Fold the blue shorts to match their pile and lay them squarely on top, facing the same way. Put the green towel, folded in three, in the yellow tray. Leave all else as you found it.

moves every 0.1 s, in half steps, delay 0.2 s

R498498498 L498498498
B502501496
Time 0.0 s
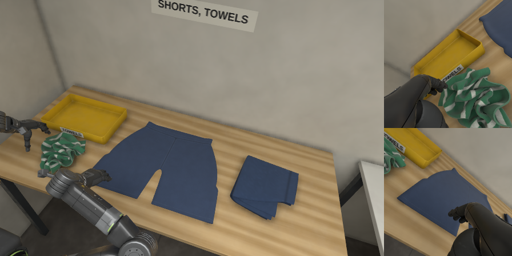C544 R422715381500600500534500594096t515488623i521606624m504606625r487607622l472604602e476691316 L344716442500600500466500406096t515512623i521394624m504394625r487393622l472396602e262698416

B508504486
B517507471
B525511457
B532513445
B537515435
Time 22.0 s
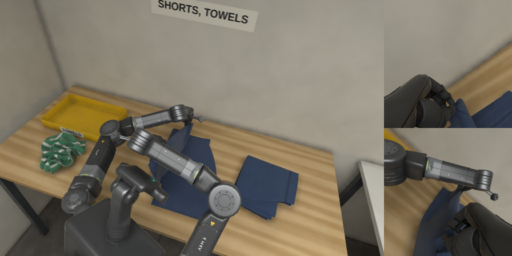C544 R475693407500600500526500597000t516548620i517562625m503559625r487556622l472557609e536661343 L514723492506598519472520406000t519453622i522440626m504449623r487450622l472448609e429702444

hold
hold
hold
hold
hold
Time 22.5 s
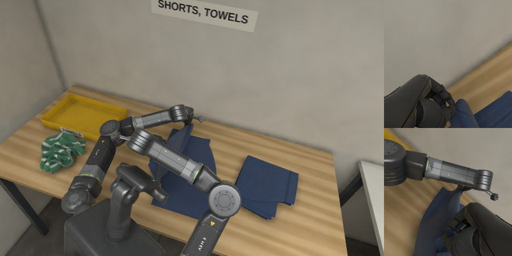C544 R475693407500600500526500597000t516548620i517562625m503559625r487556622l472557609e536661343 L514723492506598519472520406000t519453622i522440626m504449623r487450622l472448609e429702444

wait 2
R501502496500500502500 L500498498502500502500
R503510496501500504500 L500502498501500504500
R503514496503500507500 L503506496503500507500
R505516497503502509500 L505508497505500507500
R505520495504500513500 L505508497505500507500
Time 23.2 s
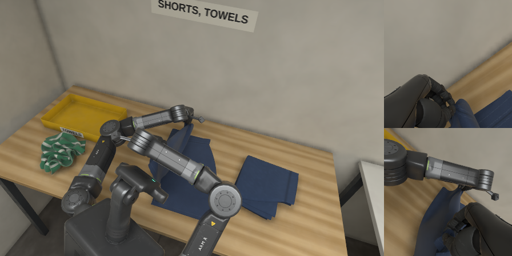C544 R476694407498600500526500597000t516548620i517562625m503559625r487556622l472557609e537662343 L514723492504598520471520406000t519453622i522440626m504449623r487450622l472448609e429702444

R507524495503500515500 L505508497506500509500
R511526494503500515500 L509510496508500514500
R518528493505500517500 L513512494508500514500
R530532489506502521500 L518514491507500516500
R541534485506502521500e567548469 L522516490509502518500e539494489
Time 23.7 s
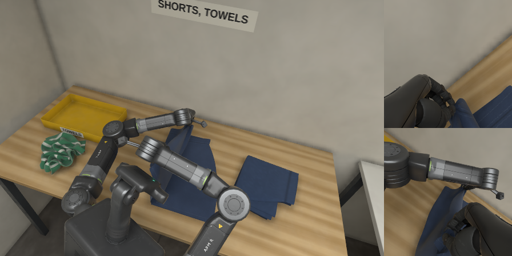C544 R477701407486599504526500597000t516548620i517562625m503559625r488555622l472557609e547669342 L515727492495597525469522407000t519453621i522440626m504449623r487450622l472448609e434702443

R550538481506500523500e572556460 L527516487511502520500
R555540479506500525500 L529516487511502518500
R559544478506502525500 L529518487511502518500
R558544480508502526500 L526518489511500518500
R561548478508500526500 L526518489511500518500
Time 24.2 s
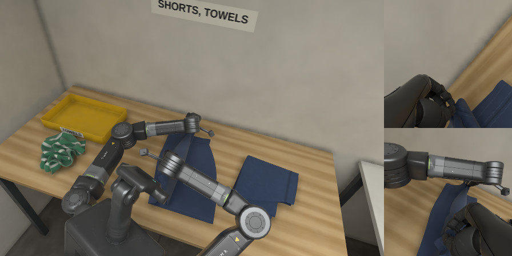C544 R487710404468594509527500596000t516548620i517562625m503559625r488555622l472557609e562681334 L520731490481593532465524410000t519453621i522440626m504449622r487450622l472448609e442701440

R563552477508500526500 L526520490509502518500
R565552477508500526500 L524520490509502518500
R567552478506502525500e537578407 L524520490509502516500
R565548479506502523500e527568407 L522520490510502514500
R563544479506502523500e516562409 L522516492508502514500
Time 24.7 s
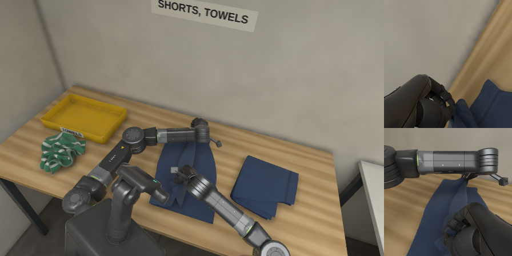C544 R502723399447583515527500596000t516548620i517562625m503558625r488555622l472557609e578703316 L527737488467585540460526412000t519453621i522440626m504450622r487450622l472448609e454703435

R557538480506500521500e509554418 L519516493506502513500
R554532481507500519500 L519514493506502513500
R552530483505500517500 L518514493506502511500
R549526487505502517500 L516512493506502511500
R543522487503502515500 L513510494506502509500
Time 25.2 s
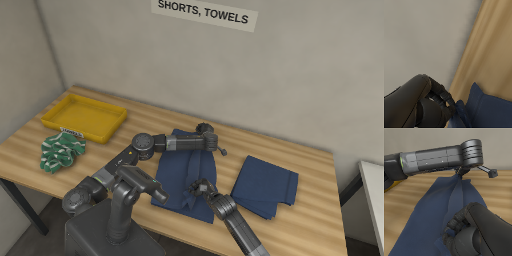C544 R519735393430568521528500596000t516548620i517562625m503558624r488555622l472557609e581720289 L533742486456577547454526415000t519453621i522440626m504450622r487450622l472448609e466707428

R539520487503500515500 L511508494506502509500
R537516486504500513500 L511506496505502507500
R533514488504500511500 L511506496503502507500
R526510490503500509500 L507504495503502505500
R519508493501500506500 L505504497503500505500e517518483
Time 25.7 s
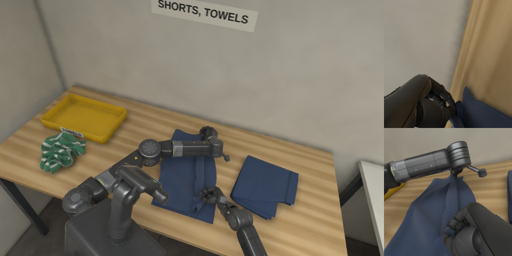C544 R530740390422559523529500596000t516548620i517562625m503558624r488555622l472557609e580725280 L537744485451571551451526417000t519453621i522440626m504450622r487450622l472448609e471709424

R511504496501502504500 L500502498502500502500e512516490
hold
R498496500500500500500
R496496499
hold
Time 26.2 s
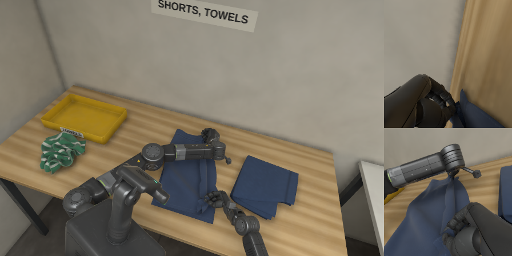C544 R535742389419554525530500595000t516548620i517562625m503558625r487556622l472557609e579727276 L539746485449568552450526417000t519453621i522440626m504450622r487450622l472448609e473712421

hold
R496498499 L496498501
R494498501 L494498501
R494498501
hold
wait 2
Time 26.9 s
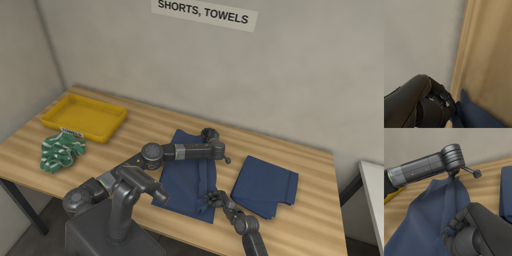C544 R534742389420554525529500596000t516548620i517562625m503558624r487556622l472557609e579727277 L538746485449568552450526417000t519453621i522440626m504450622r487450622l472448609e473712422

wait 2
R500500498 L500500498502500502500
R503500496 L505504497501500504500
R505502497 L509506497501500506500
R505502497t504525485 L509504497503500507500t501471483e528522468
Rt503518491i503481493m501493497r500500499l500501500 Lt500479489i498520492m500502499r500498500l500498500e518518479
Rt500501500i503489497m501497499r500502499l500503500 Lt497497498i499510496m500496501r500494500l500494500
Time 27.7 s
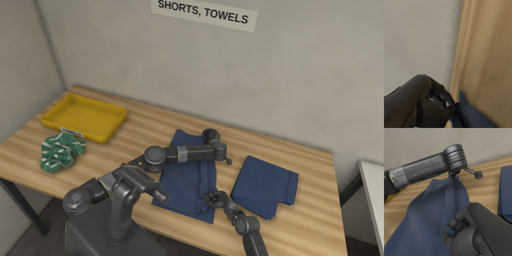C544 R535743389420554525529500596000t516548620i517562625m503558625r487556622l472557609e579728276 L540747485446566553449525418000t519453621i522440626m504450622r487450622l472448609e477714417

Rt499489504i503495500m501499501r500503499l500504500 Lt496510503i500503499m500492503r500492500l500493500
Rt498487504i502496500m500499500 Lt496512503i500502499m500492503l500494500
Rt498489503i502497500r500501500 Lt496511502i500502499m500494502
Rt499493501i501501500m500502500r500502500l501502500 Lt499507501i500498500r500498500l500497500
Ri500503500m500504500r500504500l501504500 Lt500504500i500496500m500497500r500496500l500496500
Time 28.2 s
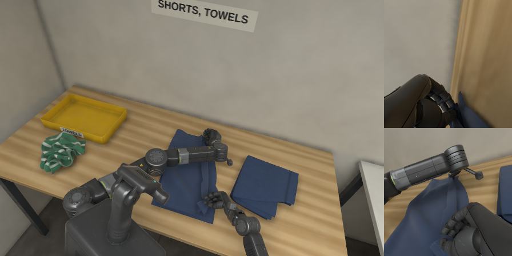C544 R535743388419554525529500596008t515535625i521558625m504558625r487559621l472561609e579728276 L541747485446565553449525418007t515464624i521442625m504441625r487441622l472440609e478715416

Rl500503500 Lr500497500
Ri500502500
Ri500502500m500502500r500501500l500501500 Lt500502500i500498500m500497500r500498500l500498500
Rt500497500i500504500m500503500r500503500l500504500 Lt500504500i500497500m500496500r500496500l500496500
Rm500503500 Lt500503500m500497500r500497500
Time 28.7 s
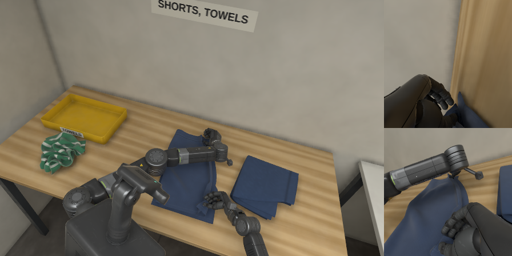C544 R535743388420554525529500596015t515532625i521561625m504562625r487563621l472564610e579728276 L541747485446565553449525418015t515468624i521438625m504438625r487438622l472436609e478715416

hold
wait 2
Rt501498500i500502500m500502500r500502500l500501500 Lt500503500i500497500m500497500r500497500l500498500
Rt501497500i500504500m500503500r500504500l500503500 Lt500504500i500496500r500496500l500497500
Lr500497500
Lm500499500
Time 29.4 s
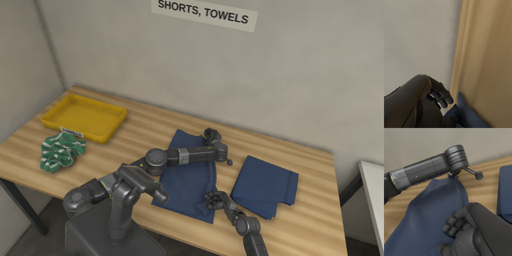C544 R535743388420554525529500596022t515528625i521565625m504566625r487566621l472568610e579728276 L541747485446565553449525418022t515471624i521435625m504434625r487434622l472432609e478715416

hold
hold
Rt500498500i500501500m500502500r500501500l500501500 Lt501504500i500497500m500497500r500497500l500497500
Rt500496500i500503500m500504500r500503500l500504500 Lm500496500
Lm500497500l500497500
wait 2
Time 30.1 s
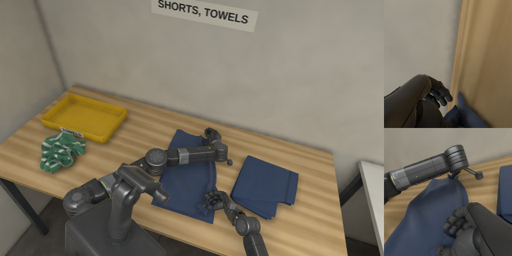C544 R535743388420554525529500596032t515523625i521571625m504571625r487571621l472573610e579728276 L541747485446565553449525418033t515477624i521429625m504429625r487428622l472427609e478715416

Lt500501501
Rt500498500i500502500m500501500r500502500l500501500 Lt500505501i500497501m500497500r500497500l500497500
Rt500496500i500503500m500503500r500503500l500503500 Lt500506500i500496500r500496500
Ri500503500r500503500 Lt500505500
Lt500502500
Lt500499500
Lt500499500
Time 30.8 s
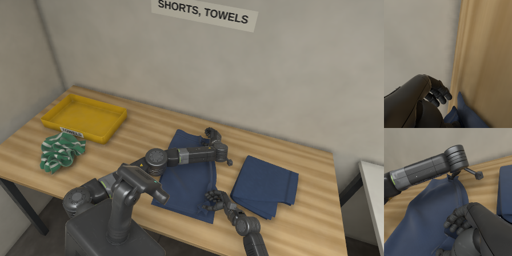C544 R535743388420554525529500596042t515518625i521575626m504575625r487576621l472577610e579728276 L541747485446565553449525418042t515482625i521425625m504425625r487424622l472423609e478715416

Rt500499500i500502500m500502500r500502500l500502500 Lt500502500i500497500m500497500r500498500l500497500
Rt500497500i500503500m500504500r500503500l500504500 Lt500503500m500496500r500497500l500496500
Rr500503500
hold
Lt501502500
hold
Rt500498500i500502500m500501500r500502500l500501500 Lt501504500i500498500m500498500r500498500l500498500
Rt500496500i500504500m500503500r500504500l500503500 Lt500506500i500496500m500497500r500496500l500497500
hold
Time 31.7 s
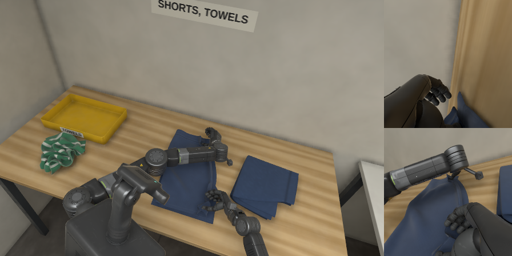C544 R535743388420554525529500596048t515515625i521578626m504579625r487579621l472581610e579728276 L541747485446565553449525418049t515485624i521422625m504421626r487421622l472419609e478715416

Lt500504500
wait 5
Lt501501500
L494498497t501500500
hold
hold
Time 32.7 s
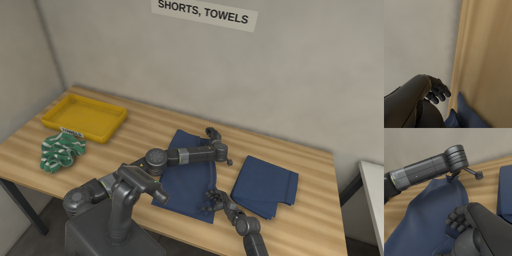C544 R535743388420554525529500596055t515512625i521582626m504581625r487583621l472584610e579728276 L541747484446565553449525418056t515489624i521418625m504419626r487418622l472416609e477715416

hold
Lt501500500
hold
R502496498 L501498496500502498500
R509496496500500498500 L507496495501504496500t501500500
R518494493499500494500 L512496492501504492500
R520492489497500491500 L514496490502504490500t501500500
R522488490498500489500 L514494488501506486500
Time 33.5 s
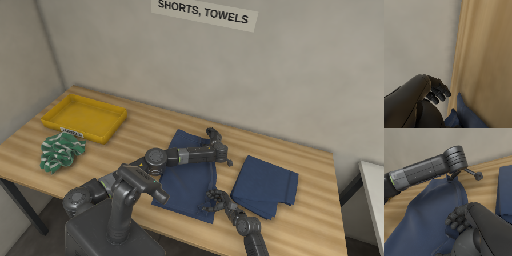C544 R537743388420555525529500596055t515512625i521582626m504581625r487583621l472584610e579727275 L542747484448566554448526419055t515489624i521418625m504419626r487418622l472416609e477715417

R522484490496500489500 L514494488499508484500
R518480493495500485500e504478501 L510490490497508483500t499500500
R511478494495500483500 L506488489495508481500
R503472492494500479500 L500482490492508478500
R499466492492500474500 L496474491488510477500
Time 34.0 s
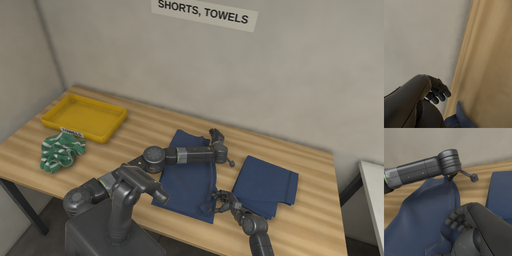C544 R543740385426564523530500596055t515512625i521582626m504581625r487583621l472584610e579723274 L547746481460572557447532422055t515489624i521418625m504418626r487418622l472416609e473714421

R494458491491500470500 L492462488484510475500
R492452488490502468500 L490454486482510474500
R490448488488504465500 L491446484480510474500
R490446488488504465500 L489440484480508474500e461474525
R488446488488502465500 L488440486480508476500
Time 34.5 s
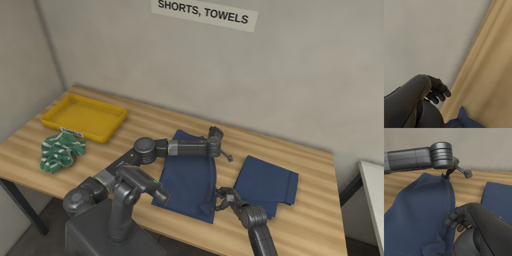C544 R544731383445582518531500595055t515512625i521582626m504581625r487583621l472584610e580715278 L547738478482585549447534422055t515489624i521418625m504418626r487418622l472416609e461710431

R488448488490502466500 L488442488480508478500
R490454488492502468500 L490448488479508480500
R490460490490502474500 L490454488483506483500
R493474493493502484500 L493470493490504490500
R496488497497500493500 L496486497
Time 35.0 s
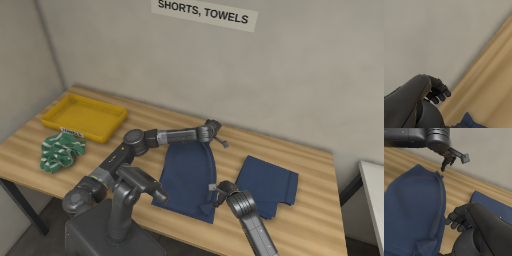C544 R543720380470595511533499594055t515512625i521582626m504581625r487583621l472584610e581706285 L546725474502594535448531420055t515489624i521418625m504418626r487418622l472416609e454705435

L498496500
R498498500
hold
hold
R465508512499500494500t500502500i500499500r500497500l501498500e497484528 L474508510494502499500t500499500r500503500l500502500
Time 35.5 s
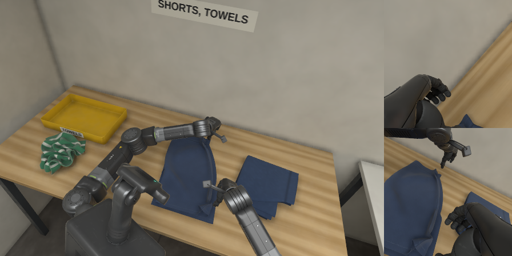C544 R543717379476597508534500594055t515512625i521582626m504581625r487583621l472584610e581702288 L546722473507595530448529420055t515489624i521418625m504418626r487418622l472416609e452705436

R435518525496500489500t501508499i499496500m500498500r500495500l501495500 L452518520490504498500t500492499i500504500m500502499r500506500l500505500
R419522532496500487500t500502500i500498500r500498500l500499500 L440522528488504498500t500498500i500502500m500503500r500502500l500503500
R426522529496500489500t500504500i500497500r500495500l500496500 L445524525488506500500t500496500i500505500m500505500r500505500l500505500
R433524524496500489500t501516497i500491499m500494499l500496500 L451522522488506500500t500496500i500505500m500505500
R439524522496500489500t500504500i500495500m500495500r500496500l500497500 L458522519490504500500t500496500m500505500r500505500l501505500
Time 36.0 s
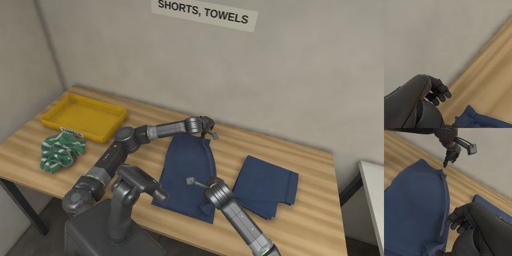C544 R531721384483598506534500594048t515516625i521579626m504580625r487579621l473581610e580698298 L537726477508597524446525419049t515485624i521421625m504421625r487422622l472420609e445707440

R446526519498500489500t500501500i500496500m500495500r500496500l500497500 L464524518490504500500t500496500i500505500m500505500r500504500
R454526516497500491500t499498501i500497500m500496500r500495500l500497500 L469524515492504501500t500497500i500504500m500505500r500505500l500505500e470512509
R463528512497500493500m500495500l500497500e484492544 L476524512494504501500t500497500i500504500m500505500r500504500e477510506
R474530508497500493500t500506499i500496500m500499500r500496500l500495500 L482524509494504499500t500496500i500504500m500505500r500505500l500504500e483512505
R483530503499500494500t502519495i500490498m500496499 L491524506494504499500i500504500
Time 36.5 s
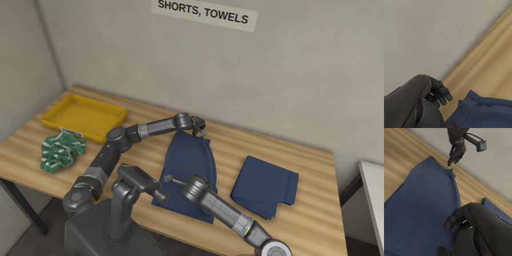C544 R516729390493600502534500594033t515523624i521570625m504572625r487571621l473575610e575694319 L527733482509599514442517420034t515479624i521429625m504430625r487430622l472428609e433712444

R492536501499500494500t500502500i500498500m500496500r500498500 L495530505496504501500t500496500i500504500m500503500r500503500l500503500
R498538500499500496500t500500501i500499500m500498500l500498500 L501530504498504502500t500496500i500503500
R499544496499500496500t499493502i500502501m500500501r500499500 L504532503498504502500t500496500i500503500m500502500r500501500l500502500
R499546496499500496500t500498500 L504534501498504502500t500496499r500501500
R499546496499500496500t500505499i500497500m500498500r500498500l500498500 L504532501498504502500t501489497i500506499m500504499r500502500l500502500
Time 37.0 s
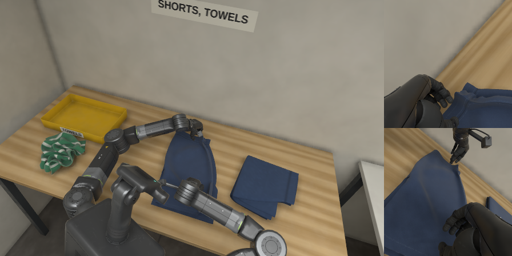C544 R514739390498600501534500594022t515530624i521566625m504568625r487568621l472570610e574697323 L526741484509599510439513422023t515473624i521435625m504435625r487434622l472432609e431716444

R501536496t500499501i500501500m500499500 L506526501500504502500t500501500i500499500m501500500
R501528492t500504499i500498499m500498499 L508520501500504500500t500495499i500503499m500502499
R505514493500500498500t500497501i500501500m500498500 L508510499t499504502i500499501m500499501
R508506491e506498487 L511504498500502500500t500499500i500501500m500501500r500504500l500504500
R517500487 L517500495500504500500t501492498i500505499m500503499r500506500l500506500
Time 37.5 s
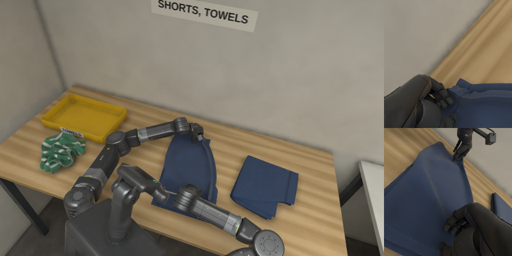C544 R515748389500600500534500594019t515531623i521564625m504566625r487566621l472568610e574702324 L528748484508599509437512424015t515467623i521438625m504437625r487436622l472434609e432720444

R526500482 L521500494t500501500i500499500m500499500r500499500l500499500
R535500478 L526500490502502498500m500499501
R539498477 L530498489502504498500t499506502m500498501
R541498473 L532496490i500498501
R543500473 L533496488502504498500i500498501
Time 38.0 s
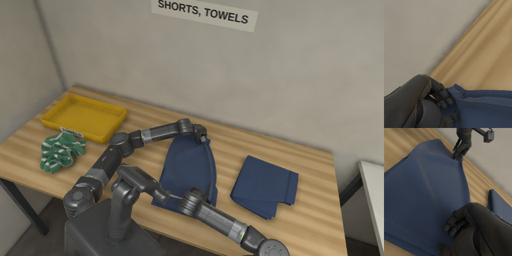C544 R521749386500600500534500594022t515529624i521565625m504565625r487566621l472568610e577702317 L533749483509599509435513425016t515468624i521438625m504437625r487437622l472435609e436720443

R543498473 L533498488
R541498473 L531498487502504498500
R546498470 L533496488502506498500
R551500467 L535498486503508496500
R555500465e502508419 L537498484503508496500e528496489
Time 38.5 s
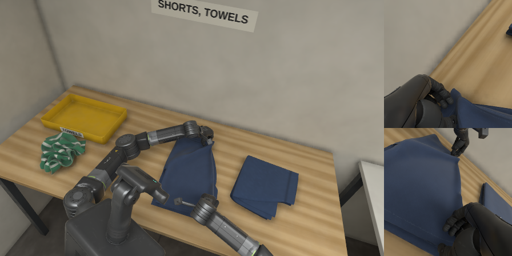C544 R534749378500600500534500594022t515529624i521565625m504565625r487566621l472568610e581706298 L542749480510599510432514428019t515470625i521436626m504436625r487436622l472434609e445719440

R555498465e498506422 L535498484503508496500i500501500e526496489
R548496468e494508432 L531496485505508497500e524498488
R539498475e494508446 L526498489505508497500t501499500
R526498482 L516498493503504496500
R512494492 L507496495503502496500
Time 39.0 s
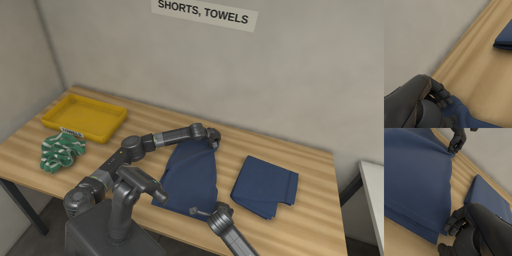C544 R546749370500600500534500594022t515529624i521565625m504565625r487566621l472568610e581707281 L551749477513598512427518434019t514471625i521437626m504436625r487436622l472434609e450719438

R502482500 L499488496503500496500
R499470504 L495478493503498496500t502499499
R499456506 L494466491503496496500
R501442508 L494458489503494496500
R498430510 L492450486503494496500t501499500
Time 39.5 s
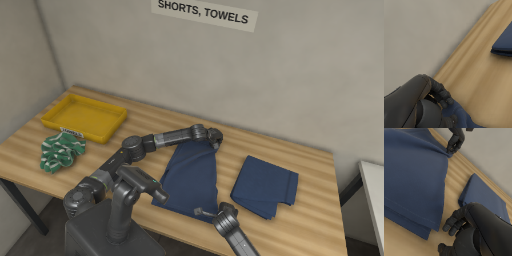C544 R549745369500600500534500594022t515529624i521565625m504565625r487566621l472568610e580707277 L553746476516598515428521434018t515470624i521437626m504436625r487436622l472434609e451718438

R498424514 L491444484502492498500t499500501
R499416518 L491438482500490498500
R499418518e497460530 L493440482500490498500
R498446512 L494460489
R497478504
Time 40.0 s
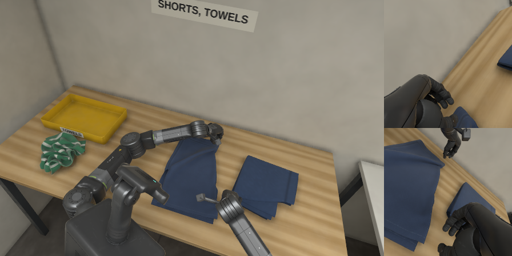C544 R550724373500600500534500594022t515529624i521565625m504565625r487566621l472568610e580698284 L551731471517597518434524429018t515470625i521437626m504436625r487436622l472434609e451712438

hold
R498498500 L498498500
hold
hold
L498496500
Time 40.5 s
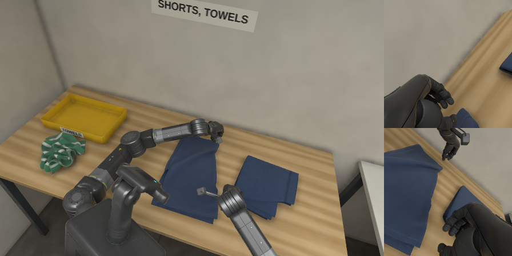C544 R550722373500600500534500594022t515529624i521565625m504565625r487566621l472568610e579696285 L551729471517597518434524429018t515470625i521437626m504436625r487436622l472434609e451711438

hold
hold
hold
R469502513t500498500i500501500m500502500r500502500l500501500 L482498509498496502500
R440506528t500497500i500503500m500503500r500503500l500503500 L466500518495490503500e484492507
R418512540t500496500i500504500m500504500r500504500l500504500 L452502528493486505500
